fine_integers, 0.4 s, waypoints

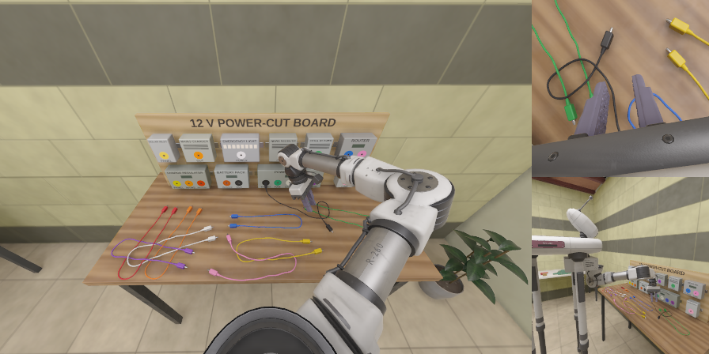R 717 -145 909, -23 -44 -87, -88 48 -1, 27. Base. Camera 254 5 1442, 76 4 -65, 6 -100 0
71678,-14484,90900,13607,-23061,3676,2727,0,0,0

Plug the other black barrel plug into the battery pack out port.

71323,-21543,87762,7603,-25395,2007,2727,2,1,0
